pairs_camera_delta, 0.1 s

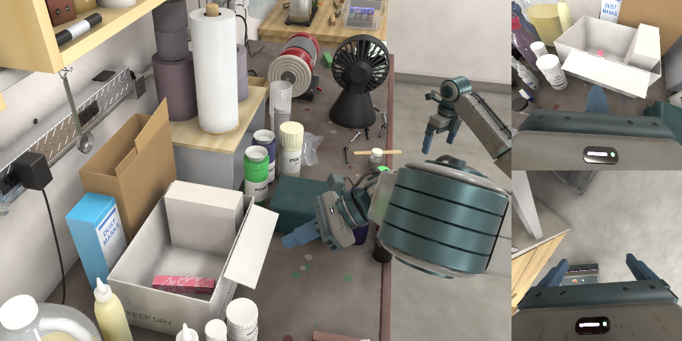R 619 -87 1440, 0 80 61, 86 -30 40, 110. L 66 139 829, -83 47 30, -6 -60 80, 0. Camera 1656, 0 -80 -61

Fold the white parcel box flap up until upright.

R: position x=+0 y=+0 z=+0 | L: position x=+0 y=+28 z=+22 rotation rx=-0.6 ry=-3.3 rz=+7.2 grip=+1
